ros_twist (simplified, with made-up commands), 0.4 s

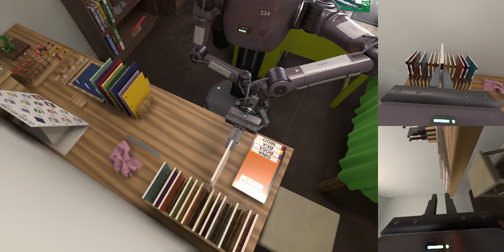R 402 196 28, 78 62 0, 0 0 -100, 20. L 673 84 286, 97 -11 -21, -11 -99 0, 6. Base. Camera 929 99 950, -37 -23 -90, -40 92 -8

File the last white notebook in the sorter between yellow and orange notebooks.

right_twist: {linear: {x: 0.002, y: 0.000, z: 0.001}, angular: {x: 0.00, y: 0.00, z: 0.00}}
right_gripper: {position: 0.020}
left_twist: {linear: {x: 0.209, y: -0.037, z: -0.022}, angular: {x: -0.01, y: -0.03, z: 0.01}}
left_gripper: {position: 0.000}
cmd_vel: {linear: {x: 0.000, y: 0.000}, angular: {z: 0.000}}
